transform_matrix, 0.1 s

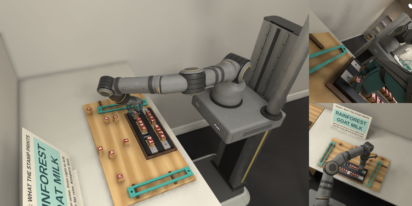R 464 -89 50, -6 1 -100, -100 2 6, 7, tips 13 25 104, 13 52 105, 6 37 52. Base. Camera 732 646 754, -34 -70 -63, -92 40 5
matrix: -0.023 -0.998 -0.063 0.464 -1.000 0.023 0.006 -0.089 -0.005 0.063 -0.998 0.050; gripper: 0.007; thumb: 0.013 0.025 0.104; index: 0.013 0.052 0.105; middle: 0.006 0.037 0.052
base: 0.000 0.000 0.000

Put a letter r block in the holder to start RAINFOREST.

matrix: -0.024 -0.997 -0.070 0.465 -1.000 0.022 0.022 -0.090 -0.020 0.070 -0.997 0.050; gripper: 0.008; thumb: 0.013 0.024 0.104; index: 0.013 0.054 0.105
